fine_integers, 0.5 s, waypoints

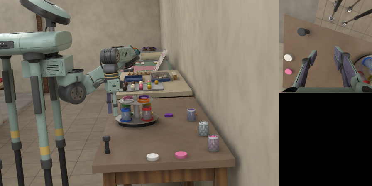R 444 -173 154, 0 1 -100, -29 96 1, 53. Base. Camera 599 -1694 539, -2 98 -20, 100 1 -5
44421,-17298,15428,-4615,31022,112,5260,0,0,0

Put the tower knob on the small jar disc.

41499,-28175,11272,-4958,31007,-2,5261,-4,2,0
